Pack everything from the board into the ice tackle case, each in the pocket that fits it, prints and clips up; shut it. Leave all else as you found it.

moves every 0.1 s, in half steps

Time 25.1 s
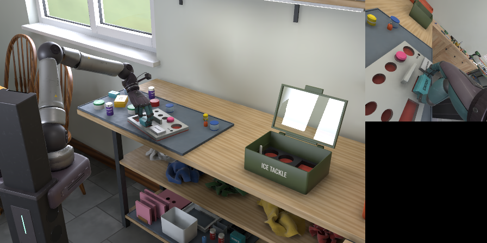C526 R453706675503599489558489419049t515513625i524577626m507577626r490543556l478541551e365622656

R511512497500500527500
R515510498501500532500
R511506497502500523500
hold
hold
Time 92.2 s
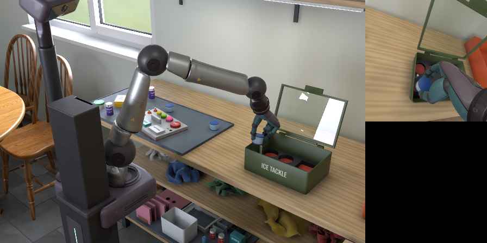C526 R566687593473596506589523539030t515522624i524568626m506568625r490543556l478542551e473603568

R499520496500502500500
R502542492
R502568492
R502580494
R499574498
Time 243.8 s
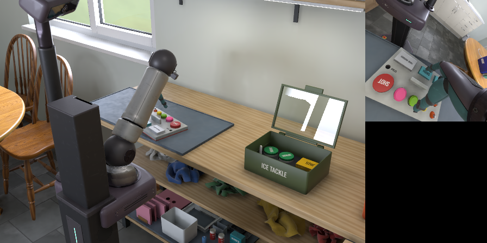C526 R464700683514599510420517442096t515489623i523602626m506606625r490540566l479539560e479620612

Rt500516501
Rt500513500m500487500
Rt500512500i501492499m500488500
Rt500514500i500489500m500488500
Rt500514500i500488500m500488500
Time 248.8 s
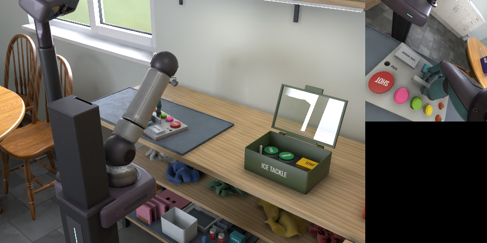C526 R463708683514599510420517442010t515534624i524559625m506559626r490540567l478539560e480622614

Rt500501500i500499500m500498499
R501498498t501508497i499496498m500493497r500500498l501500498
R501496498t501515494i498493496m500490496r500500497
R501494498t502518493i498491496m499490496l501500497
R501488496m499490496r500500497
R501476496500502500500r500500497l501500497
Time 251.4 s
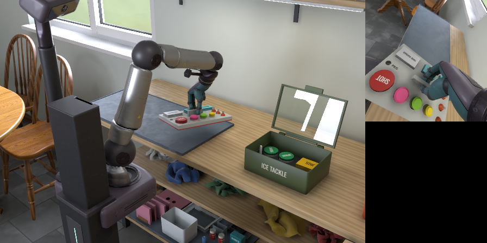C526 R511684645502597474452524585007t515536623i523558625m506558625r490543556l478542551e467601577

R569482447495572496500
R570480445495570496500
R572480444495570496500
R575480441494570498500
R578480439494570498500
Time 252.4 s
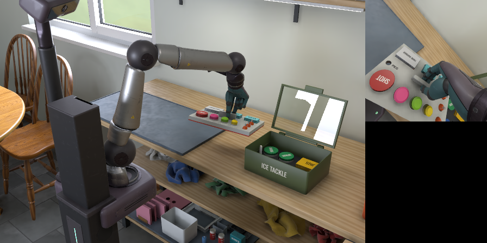C526 R543677620478595478547530583007t515536623i523558625m506558625r490543556l478542551e465600573

R547486459496530499500
R517492484498512499500
hold
hold
hold
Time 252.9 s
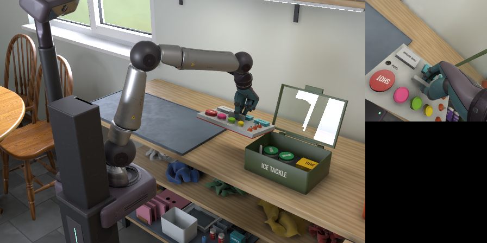C526 R549676615476595479558531575007t515536623i523558625m506558625r490543556l478542551e467601573

hold
hold
R496496501
hold
hold
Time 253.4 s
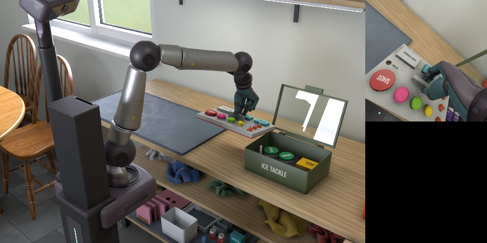C526 R549676615476595479558531575007t515536623i523558625m506558625r490543556l478542551e467601573

hold
hold
R534488470500508500500
R569480443500514500500
R609472411500516500500
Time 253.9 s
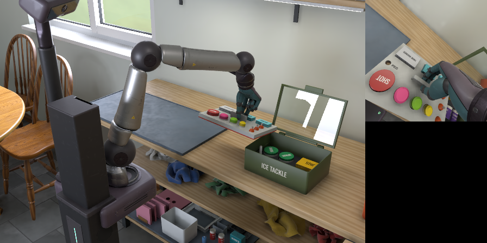C526 R553675612475595480560531573007t515536623i523558625m506558625r490543556l478542551e469601573

R625470399
R633472393
R631476392
R622488400
R607504412t500516494m499490494
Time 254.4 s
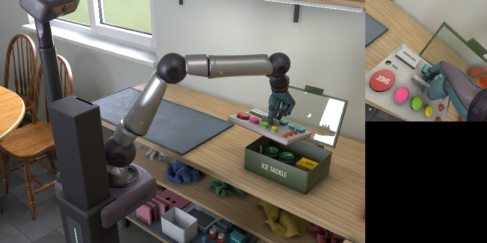C526 R579670591474595481563531571007t515536623i523558625m506558625r490543556l478542551e490612570

R580524433
R552538457
R526538476
R509530490
R501516496
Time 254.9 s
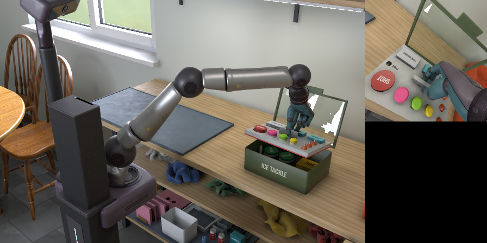C526 R591677582474595481563531571007t515536623i523558625m505557625r490543556l478542551e501621567

hold
hold
hold
Rm500490496
hold
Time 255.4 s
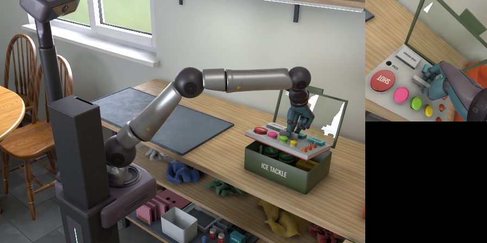C526 R591679581474595481563531571007t515536623i523558625m505557625r490543556l478542551e501622567

R496494501
hold
hold
hold
R496500501507496496500
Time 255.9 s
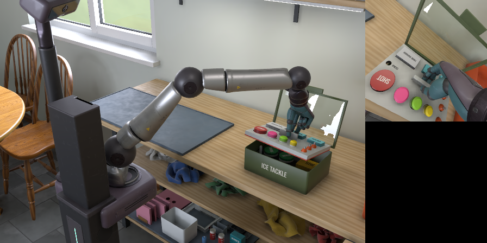C526 R591679582474595481563531571007t515536623i523558625m505558625r490543556l478542551e501621567

R494506500517494492500
R494512498517494492500
R496516501
R498518499
R498518499
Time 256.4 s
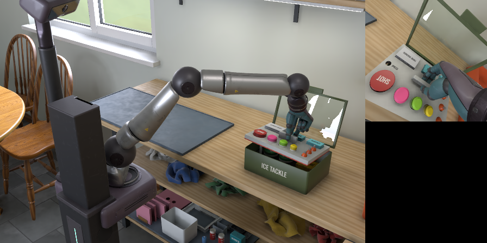C526 R591682582478597488562523575007t515536623i523558625m505558625r490543556l478542551e500620564

R501512496
R504504493
R504500495
R504498495498500499500
R499500498497500497500
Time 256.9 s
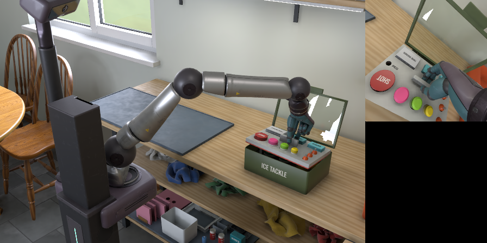C526 R592684581478597488562523575007t515536623i523558625m505558625r490543556l478542551e501621563

R496502501495500494500
R494504505494500492500
R498504508493500494500
R501500511
R503498511
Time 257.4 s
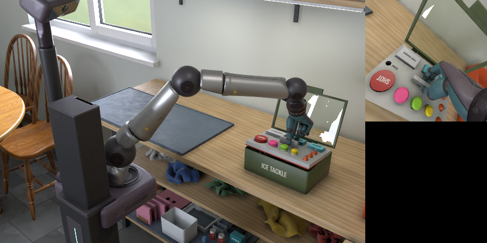C526 R592686582482597484563524574007t515536623i523558625m505558625r490543556l478542551e499619565

R502498509501500498500
R500500506
R498502501506500495500
R494506500509500492500
R492510498509500490500
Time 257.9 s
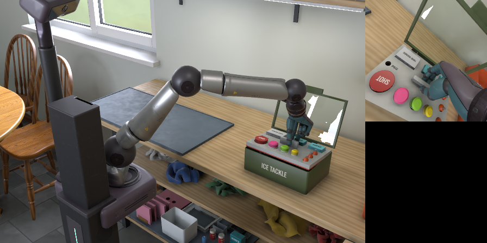C526 R593687582484598486564521574007t515535624i523557625m505557625r490543556l478542551e499619564

R490512497509500490500
R490514497509498492500t500518494i499493498
R493512496
R494508498503500497500
hold
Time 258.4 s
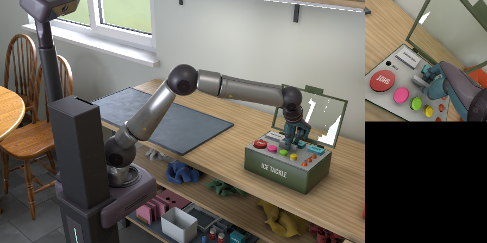C526 R592691582489599491564514576007t515535624i523558625m505557625r490543556l478542551e496617562

hold
R496494499
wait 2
R496500499
R498506499
R498512499
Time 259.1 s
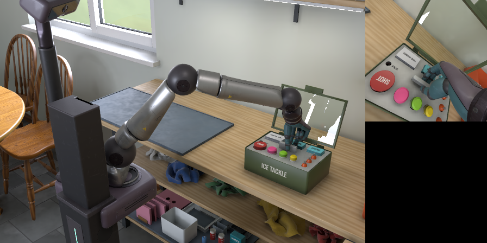C526 R592692582489599491564514575007t515535624i523558625m505557625r490543556l478542551e496617562

R498516499
R498518499
R496518499
R496516501
R498512501
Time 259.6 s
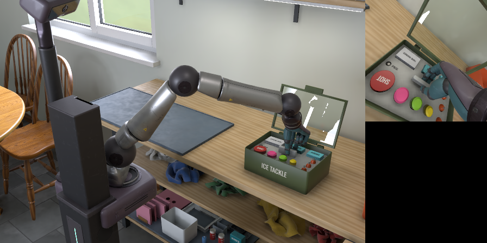C526 R592697582489599491564514575007t515535624i523558625m505557625r490543556l478542551e497618561

R498508499
R498506499
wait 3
R496502499t500509497i500496499m500495498
Rt501500500i500500501m500499500
Rt500498500i500502500m500502500
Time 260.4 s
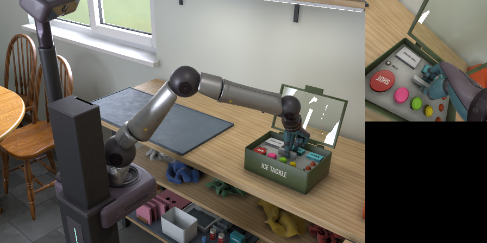C526 R592698582490599492564513575008t515534624i523558626m505557626r490543556l478542551e498618561

R496500499t500496500i500504500m500504500
R496494499t500492500i500509500m500510500r500499502l500499501
R496486501t500498500i500502500m500503500l500500502
R498468501t500492500i500508500m501510500r500498506l501498505
R498448501502498499500t500495500m501508500r500499504l500499504
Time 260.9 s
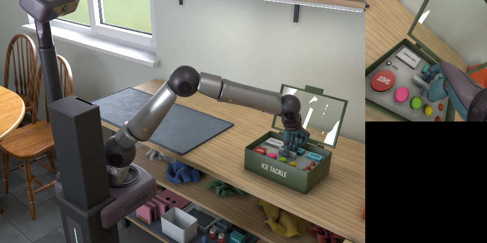C526 R592697582489599491564514575021t515528624i523565626m505565625r490542558l478541553e497618561

R500410500504498493500m501506500l501498505
R499376502505498489500r500500502
R502350507509498482500r500500502l501499503
R504338514511496476500r500500502
R512334522515494469500r500500502
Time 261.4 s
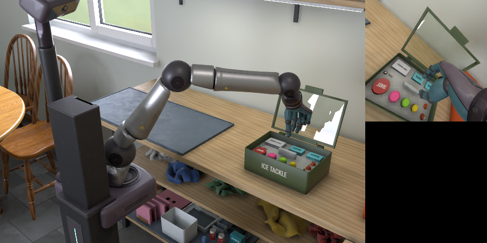C526 R593676583496600495564506577032t515523624i523570626m506571625r490541563l479539558e491613561

R522340533519492464500r500500502l500500501
R534358547520492460500
R543382560521492456500r500500502
R554412572520494460500r500499501
R562436580518494466500
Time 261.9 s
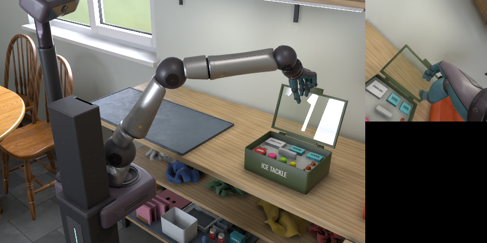C526 R600647592523597508558480579032t515523624i523570626m506571625r490541566l478539560e488611560

R567458584514494473500
R567472584511496476500
R556492572510496480500
R542508556509498482500
R524518532508498486500
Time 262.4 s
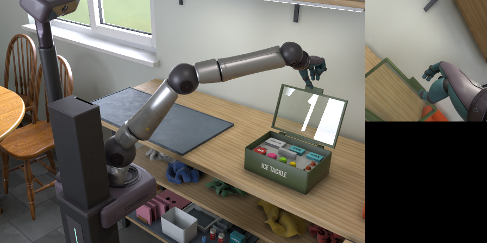C526 R615640610540590518549462578032t515523624i523570626m506571625r490540566l479539560e497618564

R510520515
R501514502502500494500
hold
R496502499
hold
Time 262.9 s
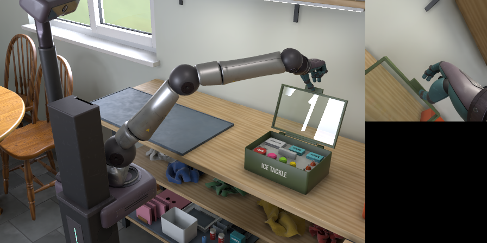C526 R617643612544587520547458578032t515523624i523570626m506571625r490540566l479539560e497618563

hold
hold
R493514496
R488530490
R477536479502502501500
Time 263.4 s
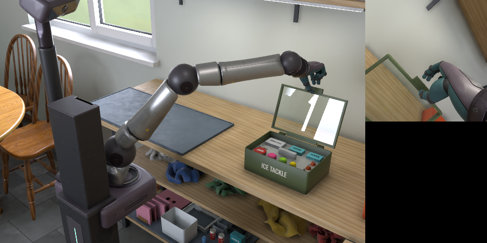C526 R616646611544587520547458578032t515523624i523570626m506571625r490540566l479539560e497617563

R466526467504504499500
R450506450507508498500
R438490434511512499500
R427486421513514499500
R422490415515512500500
